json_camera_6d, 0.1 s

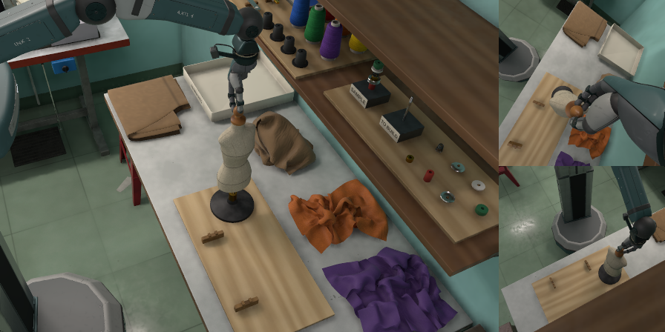R -29 -156 1360, 6 98 19, -19 -17 97, 23, tips 15 28 124, 25 66 125, 6 67 125. Camera 1317, 7 -68 -73
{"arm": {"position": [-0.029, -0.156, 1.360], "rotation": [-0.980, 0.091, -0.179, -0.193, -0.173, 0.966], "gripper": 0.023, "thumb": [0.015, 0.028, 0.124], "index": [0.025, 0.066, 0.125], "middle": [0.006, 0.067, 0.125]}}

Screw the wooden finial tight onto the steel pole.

{"arm": {"position": [-0.027, -0.155, 1.360], "rotation": [-0.940, -0.291, 0.177, 0.223, -0.132, 0.966], "gripper": 0.008, "thumb": [0.017, 0.041, 0.120], "index": [0.022, 0.059, 0.123], "middle": [0.006, 0.062, 0.123]}}
